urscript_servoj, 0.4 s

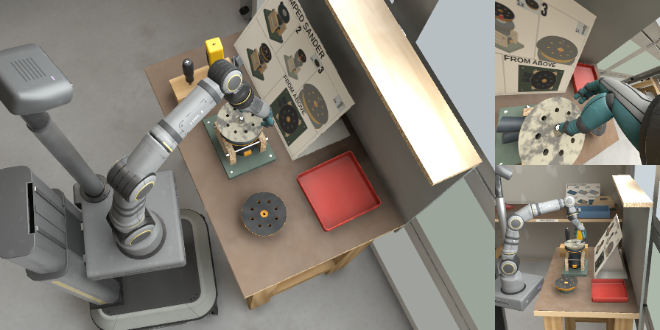R joints -24 6 13 77 -24 86 69, 421 197 215, -15 14 -98, 84 -51 -20, 51, tips 13 7 105, 18 70 106, 3 70 105. Torso joints 407. Base. Camera 290 -395 1586, 6 32 -95, 99 -16 1
servoj([-0.4189, 0.0975, 0.2288, 1.3434, -0.4176, 1.4973, 1.1993])
rq_move(93)
set_thumb([0.013, 0.007, 0.105])
set_index([0.018, 0.070, 0.106])
set_middle([0.003, 0.070, 0.105])
set_torso([0.407])
set_base([0.000, 0.000, 0.0000])

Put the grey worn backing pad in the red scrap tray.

servoj([-0.4186, 0.0888, 0.2175, 1.3795, -0.4815, 1.5209, 1.2482])
rq_move(100)
set_thumb([0.013, 0.008, 0.105])
set_index([0.018, 0.071, 0.105])
set_middle([0.003, 0.069, 0.105])
